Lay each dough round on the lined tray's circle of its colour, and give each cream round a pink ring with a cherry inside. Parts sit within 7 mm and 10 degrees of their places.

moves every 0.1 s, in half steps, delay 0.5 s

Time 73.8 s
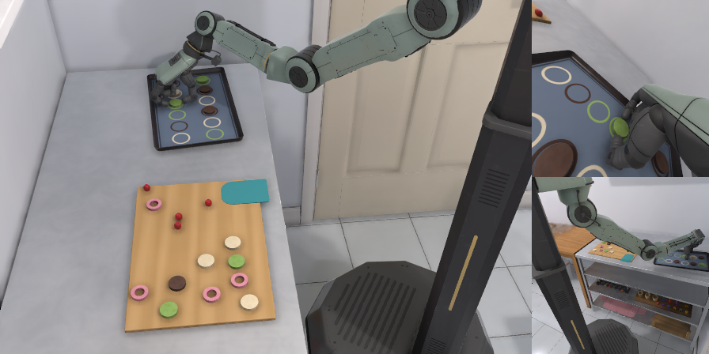C542 R431747612498600499405497468026t522525629i522587631m508553586r486549577e526693573

R501474496t500498500i500501500
R506466484
R511464470
R518468448
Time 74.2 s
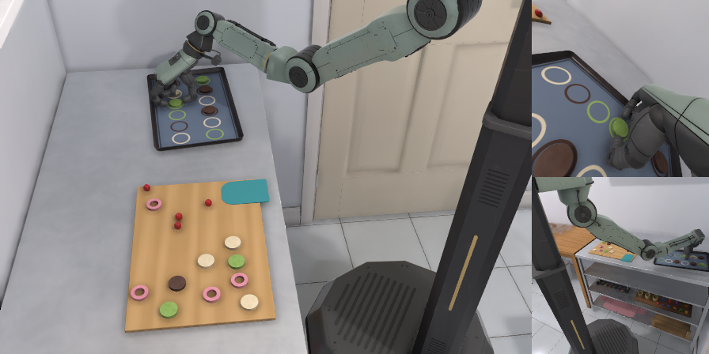C542 R431746612498600499405497468025t522526629i522587631m508553589r486549580e526693573

R523476428
R527488413
R531498401
R534502397
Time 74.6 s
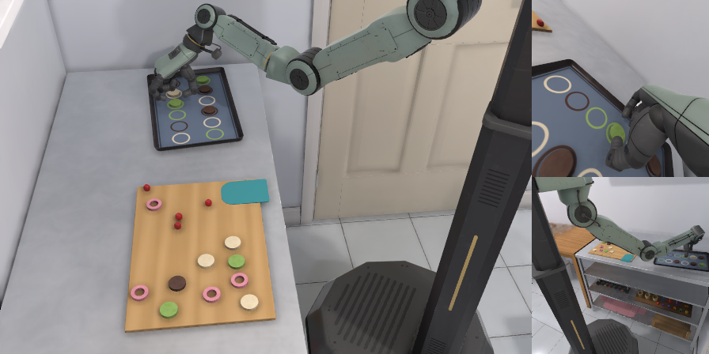C542 R432739609497600499405497469028t522524629i522588631m508553589r486549580e527695570

R534502397
R534502397
R534502397
R534500397
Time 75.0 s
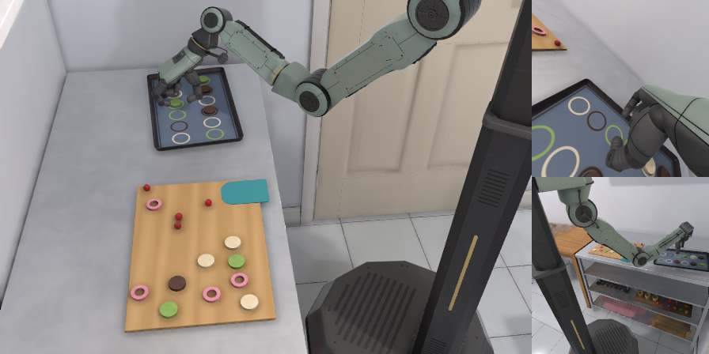C542 R438735590497600500405497469028t522524629i522588631m508553589r486549580e534707559

R534500399
R534502399
R534502397
R534500399
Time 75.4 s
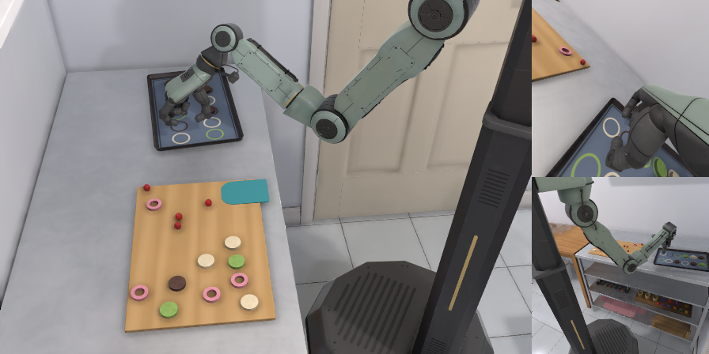C542 R446735567497600500405497469028t522524629i522588631m508553589r486549580e543716546

R532500399500502498500
R532500399
R532500399498500500500
R534500399
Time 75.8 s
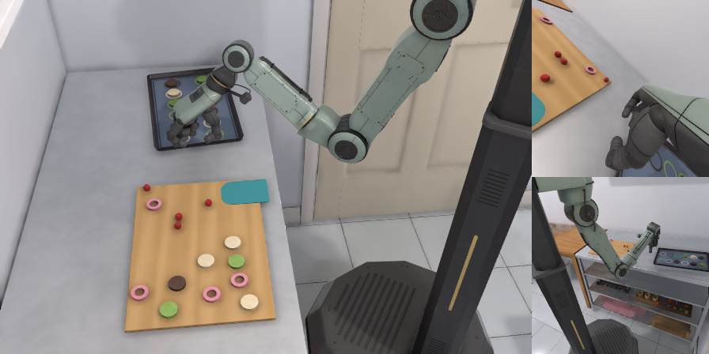C542 R453735547497600500405497469028t522524629i522588631m508553589r486549580e550721537

R534500399
R534500399
R532500399
R532502399
